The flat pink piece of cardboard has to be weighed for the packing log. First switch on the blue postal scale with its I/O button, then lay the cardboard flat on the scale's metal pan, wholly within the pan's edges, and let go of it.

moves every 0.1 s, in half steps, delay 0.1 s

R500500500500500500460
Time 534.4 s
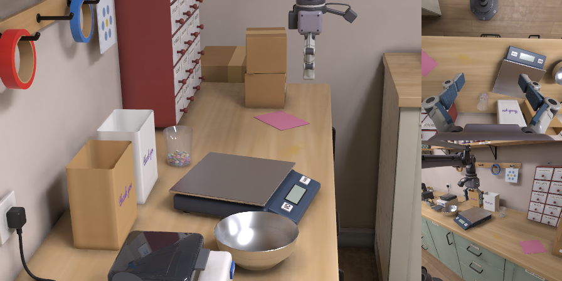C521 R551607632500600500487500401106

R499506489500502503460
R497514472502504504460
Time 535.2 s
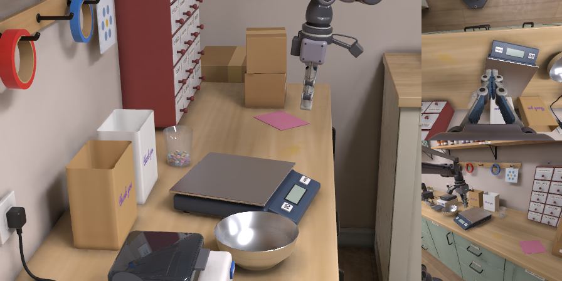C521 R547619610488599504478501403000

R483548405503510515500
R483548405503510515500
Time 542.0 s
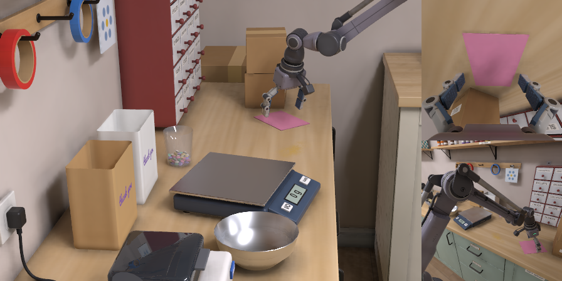C521 R543663731485595527414501449106

R497510500
R492520501
R492522501
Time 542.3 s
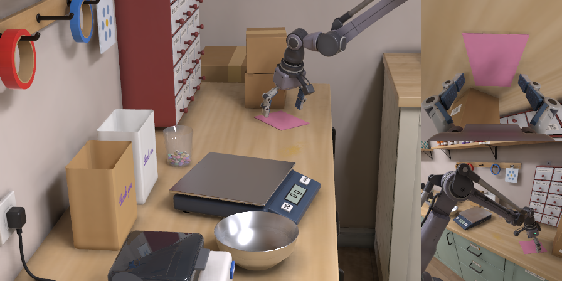C521 R543664731485595527414501449106

R494518501
R497514500
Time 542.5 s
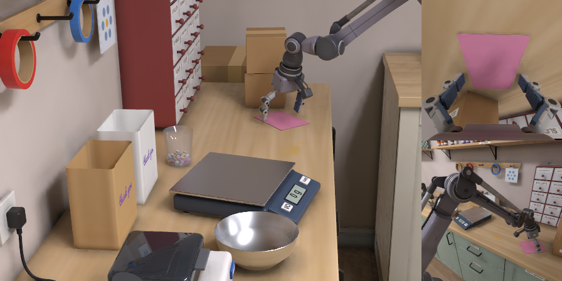C521 R542667731485595527414501449106

R500512500
R500508500
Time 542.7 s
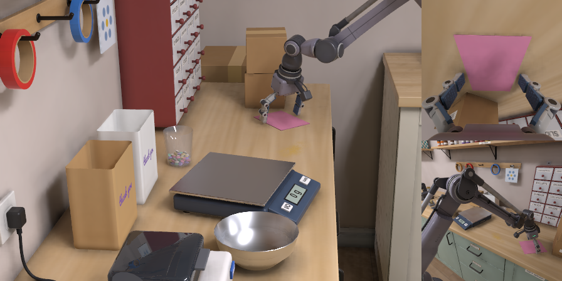C521 R542668731485595527414501449106

hold
hold
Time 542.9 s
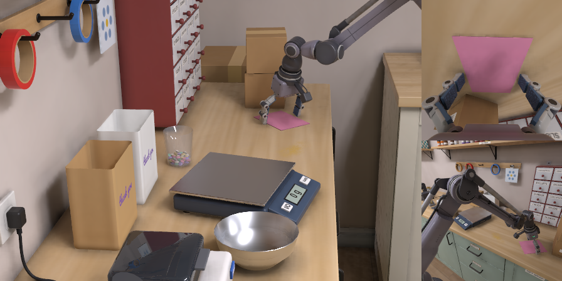C521 R542669731485595527414500449106

R500502500500502500491
hold
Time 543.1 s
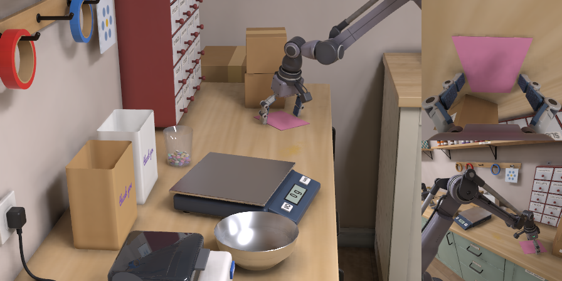C521 R542669731485595527414500449106

hold
hold
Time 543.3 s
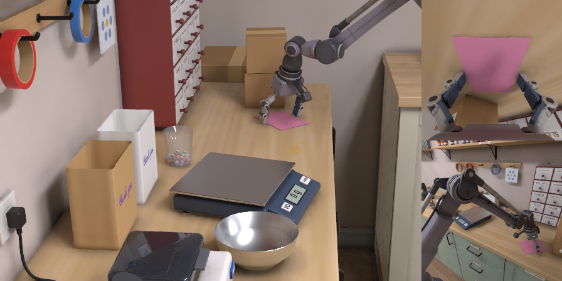C521 R542668730484595526413500450101

hold
hold
R500502503501500498494
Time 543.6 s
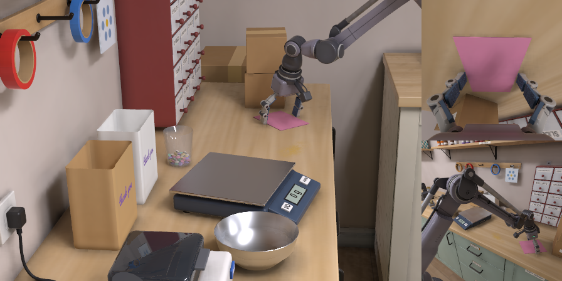C521 R542668730484595526413500450100

R500494503
R502482504
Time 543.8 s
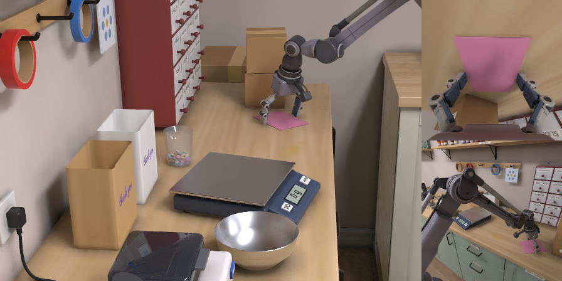C521 R542668731485595526413500450099

R500462500
R500454500
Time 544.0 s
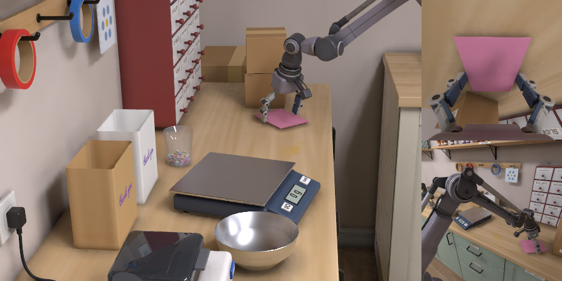C521 R542666731485595527413501450099

R500458500
R500470500
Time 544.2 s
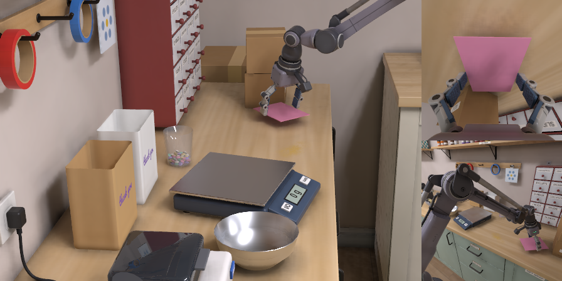C521 R542661731485595527413501450099

hold
hold
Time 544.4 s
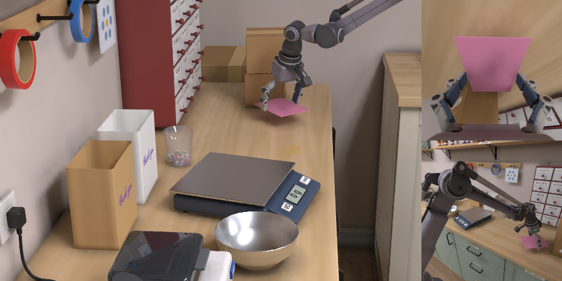C521 R542658731485595527413501450099

hold
R495488483
R490472464
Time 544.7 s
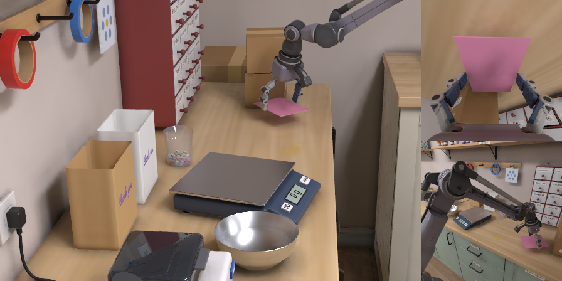C521 R542658731485595527413500450099

R483458441
R479450423500498500500
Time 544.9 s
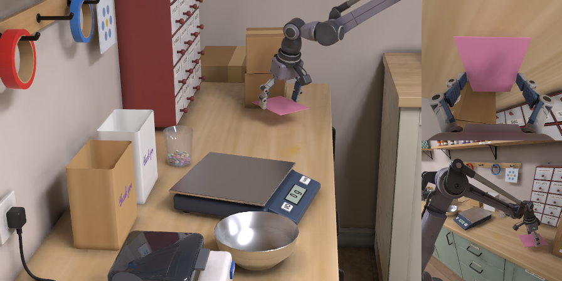C521 R541655727485595527413501450099

R474454406500494500500
R471464398499490502500
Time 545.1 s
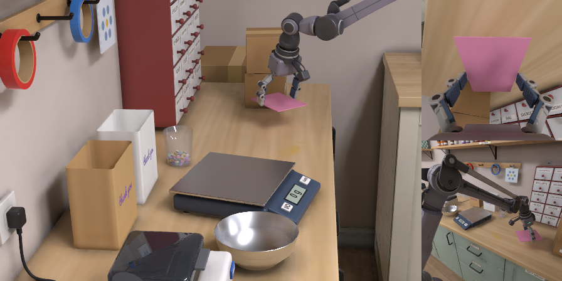C521 R539650719485595527414501450099

R469480394499484502500
R470490393500480500500
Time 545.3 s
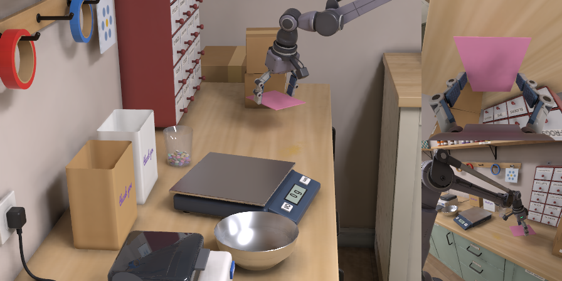C521 R536646708484595526415500447099

R468498391500480500500
R468500391500480500500
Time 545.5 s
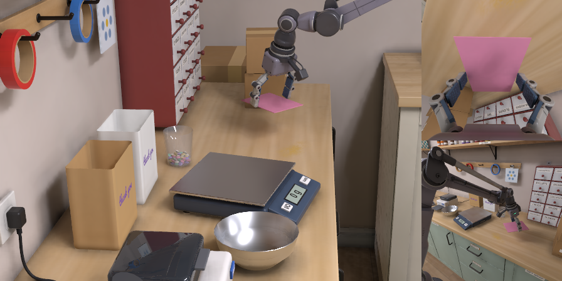C521 R533644697482595525420500441099

R468500391500480500500
R470500390497480500500
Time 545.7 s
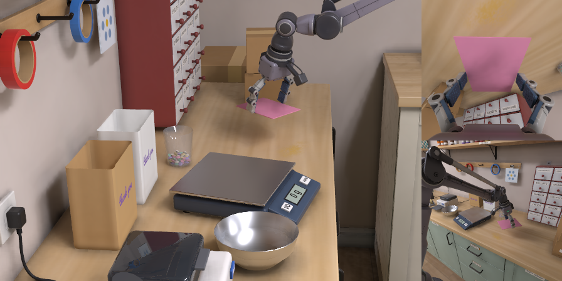C521 R529644685480595524424501435099

R470500390497480500500
R468500391500480500500
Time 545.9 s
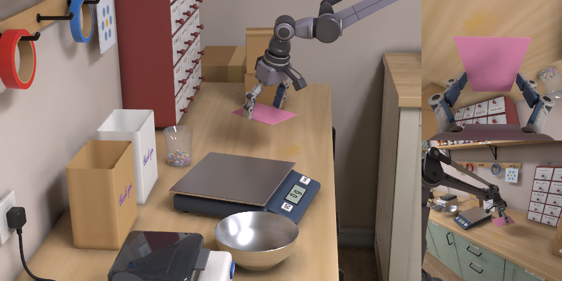C521 R526644673478595523429501430099

R468500391500480500500
R468500391499480502500
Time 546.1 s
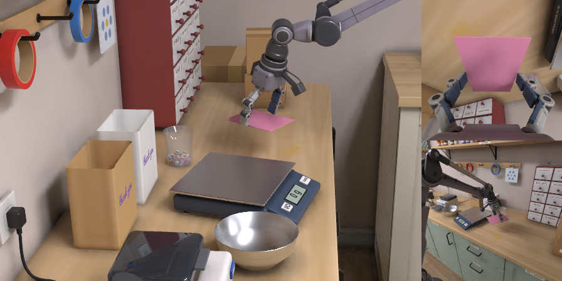C521 R523644661477595521435501424099

R468500391497480500500
R468500391498480499500
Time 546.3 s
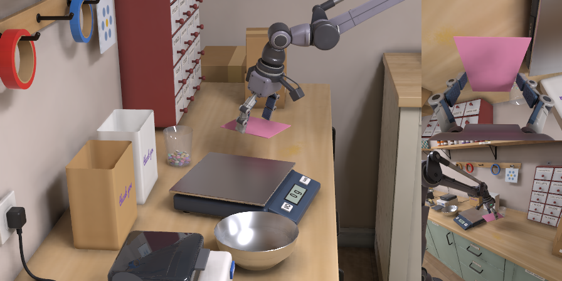C521 R520644652476595520439501421099

R468500391500480500500
R468502391499480502500
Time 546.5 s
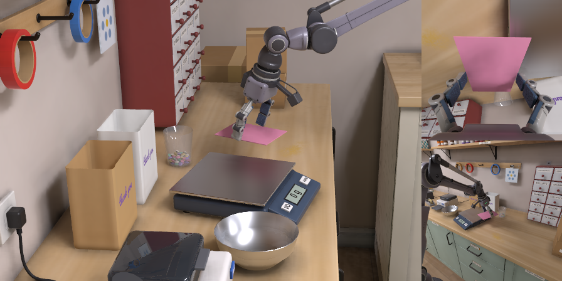C521 R516644638475595517446501416099

R471504394499478502500
R472508399500478500500
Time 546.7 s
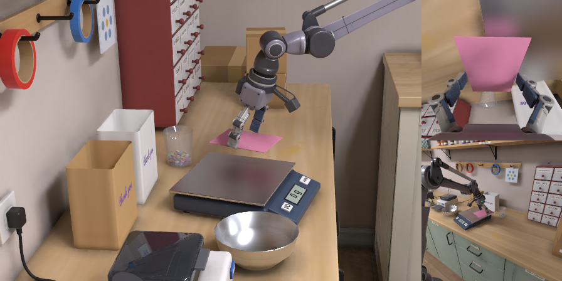C521 R513644626473595515453501412099

R475520415500486500500
R479532433
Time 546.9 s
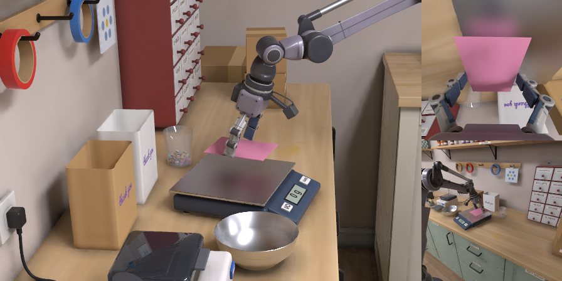C521 R510645615472595513460501408099

R487536455
R492534471
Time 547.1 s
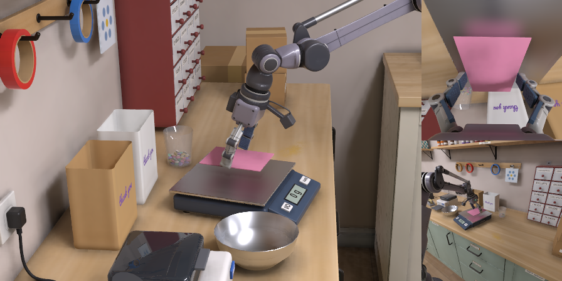C521 R508649607472595513462501407099

R497526488
R498520496
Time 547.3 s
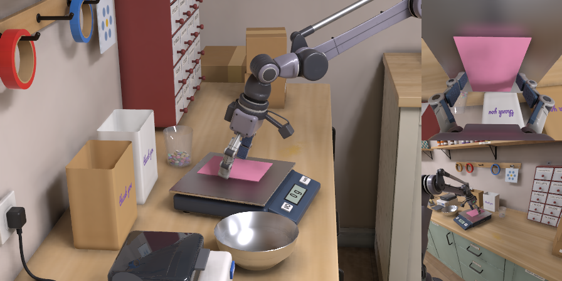C521 R507652604472595512462501407099

R500510500
hold
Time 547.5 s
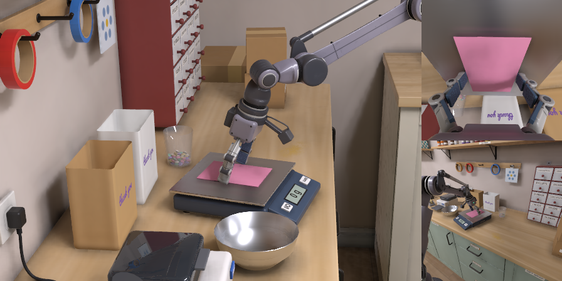C521 R507655603471595512462501407099

hold
R500502500500500500510
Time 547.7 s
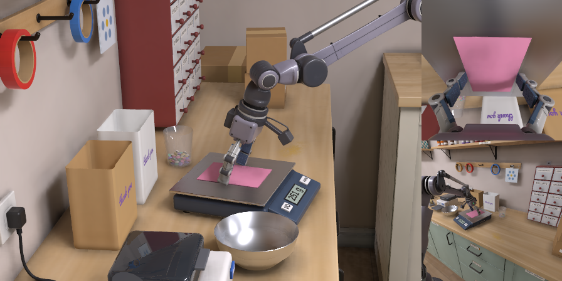C521 R507655603471595512462500407099

hold
hold
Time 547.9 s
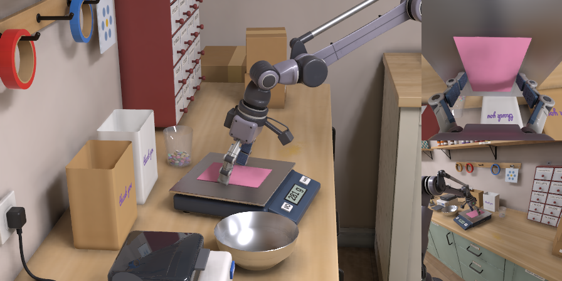C521 R507655603471595512462500407102

hold
R500488500
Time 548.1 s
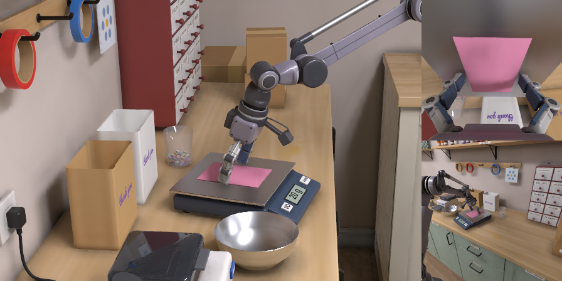C521 R507655603471595512462500407106

R500468500
R516450505
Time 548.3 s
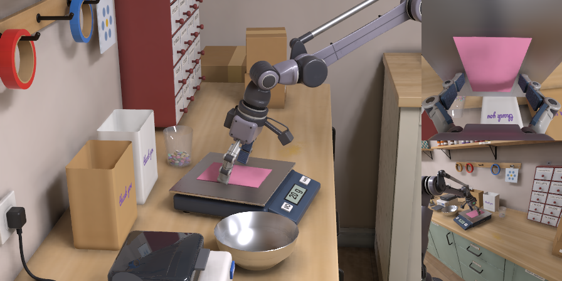C521 R507654603471595512462500407106

R541440512
R569442519
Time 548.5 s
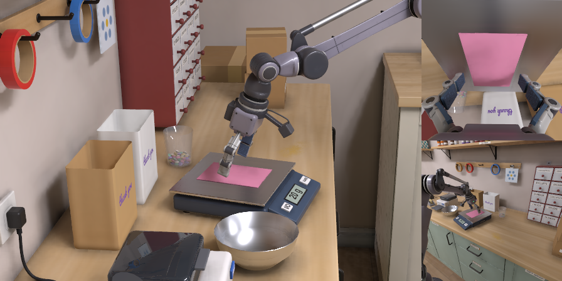C521 R508649604471595512462500407106

R588452524
R599462527
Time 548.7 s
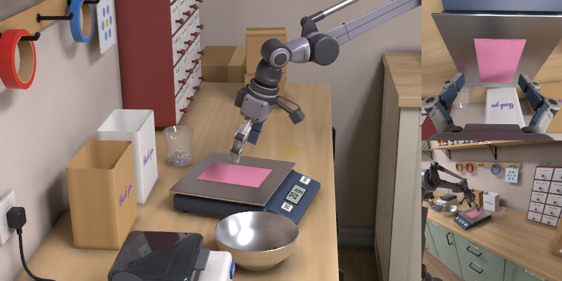C521 R515642606471595512462500407106

R603464527
R599466527
